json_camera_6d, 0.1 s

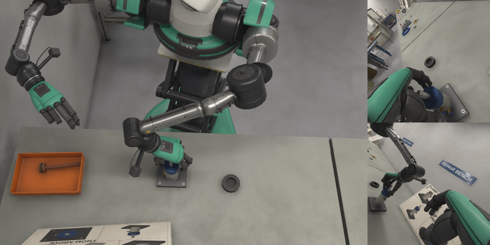R -328 -4 1033, 37 76 53, 58 26 -78, 34, tips 15 22 124, 24 71 125, 6 71 126, -10 40 66, -22 39 59. L -38 135 1120, -2 45 90, -100 -9 2, 56, tips 15 -11 124, 24 -82 126, 7 -82 125, -10 -40 66, -21 -40 59. Base. Camera 1163, 1 -46 -89
{"right": {"position": [-0.328, -0.004, 1.033], "rotation": [0.728, -0.596, 0.339, 0.575, 0.262, -0.775], "gripper": 0.034, "thumb": [0.015, 0.022, 0.124], "index": [0.024, 0.071, 0.125], "middle": [0.006, 0.071, 0.126], "ring": [-0.010, 0.040, 0.066], "little": [-0.022, 0.039, 0.059]}, "left": {"position": [-0.038, 0.135, 1.120], "rotation": [-0.088, 0.891, -0.445, -0.996, -0.086, 0.024], "gripper": 0.056, "thumb": [0.015, -0.011, 0.124], "index": [0.024, -0.082, 0.126], "middle": [0.007, -0.082, 0.125], "ring": [-0.010, -0.040, 0.066], "little": [-0.021, -0.040, 0.059]}, "base": [0.000, 0.000, 0.000]}

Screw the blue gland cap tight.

{"right": {"position": [-0.328, -0.004, 1.033], "rotation": [0.728, -0.596, 0.339, 0.575, 0.261, -0.775], "gripper": 0.035, "thumb": [0.015, 0.021, 0.124], "index": [0.024, 0.071, 0.125], "middle": [0.006, 0.072, 0.126], "ring": [-0.010, 0.040, 0.066], "little": [-0.021, 0.040, 0.058]}, "left": {"position": [-0.038, 0.135, 1.119], "rotation": [-0.096, 0.887, -0.451, -0.995, -0.096, 0.023], "gripper": 0.047, "thumb": [0.015, -0.016, 0.124], "index": [0.024, -0.077, 0.126], "middle": [0.007, -0.077, 0.125], "ring": [-0.010, -0.040, 0.066], "little": [-0.021, -0.040, 0.059]}, "base": [0.000, 0.000, 0.000]}
